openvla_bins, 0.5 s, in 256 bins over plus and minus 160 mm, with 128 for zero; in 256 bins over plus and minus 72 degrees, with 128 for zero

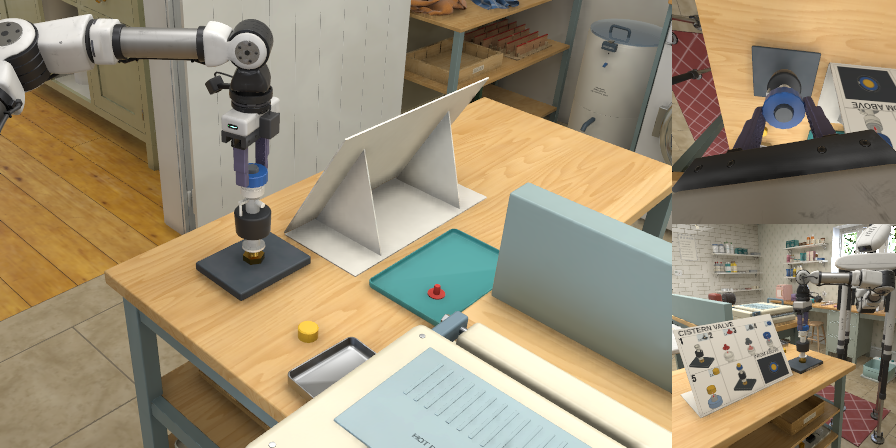R -143 -90 1319, -5 84 54, 43 -47 77, 53. Base. Camera 845, 4 -84 -54

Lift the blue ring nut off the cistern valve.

129 119 122 128 126 126 96 128 128 128
